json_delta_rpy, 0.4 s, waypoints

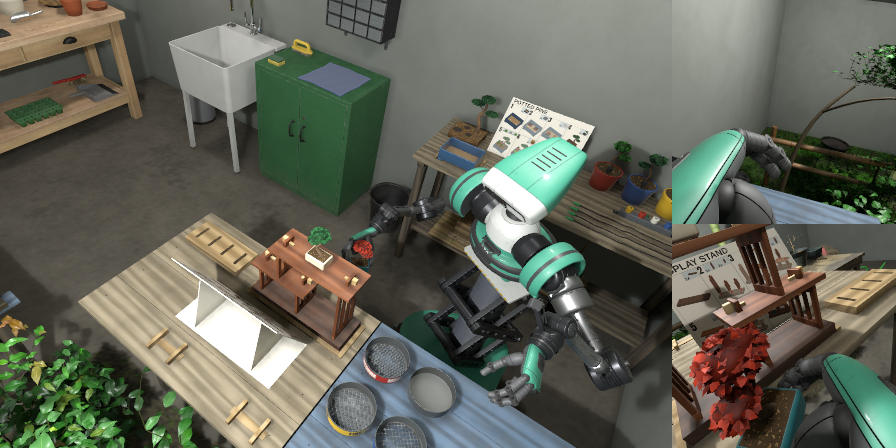R 538 -177 929, 34 72 -60, 91 -42 0, 67, tips 15 4 125, 23 86 126, 7 86 125, -9 41 57, -21 39 53. L 542 455 1200, 79 -20 -58, -45 -84 -31, 58, tips 15 -10 124, 23 -84 125, 6 -83 125, -10 -40 66, -21 -39 59. Base. Camera 1118 699 2112, -34 -64 -69, -91 40 9

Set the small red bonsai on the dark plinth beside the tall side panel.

{"right": {"position": {"x": 52.7, "y": 61.9, "z": -18.4}, "rotation": {"roll": 0.6, "pitch": -0.1, "yaw": -25.9}, "grip": 0.54, "thumb": {"thumb_x": 1.6, "thumb_y": 20.6, "thumb_z": -1.0}, "index": {"index_x": -0.7, "index_y": -10.2, "index_z": -0.2}, "middle": {"middle_x": -0.1, "middle_y": -11.5, "middle_z": -1.8}, "ring": {"ring_x": -0.2, "ring_y": 0.1, "ring_z": -0.4}, "little": {"little_x": 0.6, "little_y": -0.1, "little_z": 0.4}}, "left": {"position": {"x": -0.3, "y": 0.1, "z": 0.1}, "thumb": {"thumb_x": 0.1, "thumb_y": 0.2, "thumb_z": -0.1}, "index": {"index_x": 0.0, "index_y": -0.2, "index_z": 0.0}, "middle": {"middle_x": 0.0, "middle_y": -0.5, "middle_z": 0.5}, "ring": {"ring_x": -0.5, "ring_y": 0.0, "ring_z": 0.1}, "little": {"little_x": 0.4, "little_y": 0.0, "little_z": 0.0}}, "base": {"forward": 0.2, "left": -0.2, "turn_left": 0.0}}
